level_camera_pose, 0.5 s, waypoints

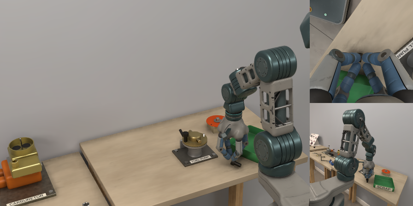R 243 1093 1576, 0 100 0, -33 0 95, 14, tips 0 -15 157, 15 0 157, 0 17 159, -15 0 157. Base. Camera 1142, -2 48 88, 100 4 0
R561773644500600500467500595014t500500500i500500500m500500500r500500500 B500500500

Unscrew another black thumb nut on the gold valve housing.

R561769644500600500467500595044t500484500i516500500m500515499r484500500
